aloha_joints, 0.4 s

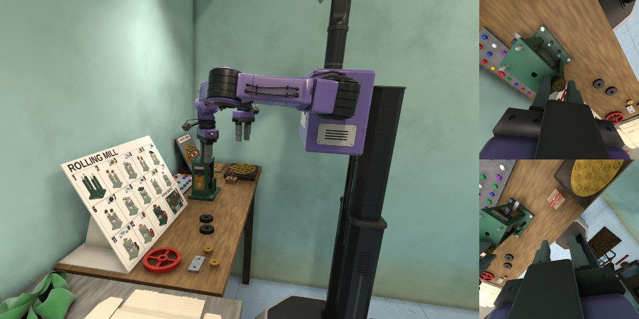R joints 98 68 83 134 59 106 -109, 370 -210 232, 0 0 -100, -63 -78 0, 40. L joints 94 11 76 84 -57 -92 -44, 490 -31 173, 1 0 -100, -59 81 -1, 34. Torso joints 821. Base. Camera 214 1000 452, 13 -96 -25, -99 -15 4
[1.646, 0.187, 1.327, 1.464, -0.998, -1.605, -0.774, 0.36, 1.712, 1.186, 1.440, 2.337, 1.023, 1.854, -1.900, 0.42, 0.821, 0.000, 0.000, 0.000]

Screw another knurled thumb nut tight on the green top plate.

[1.705, 0.270, 1.343, 1.567, -0.950, -1.645, -0.653, 0.35, 1.711, 1.184, 1.439, 2.338, 1.021, 1.853, -1.897, 0.42, 0.822, 0.000, 0.000, 0.000]
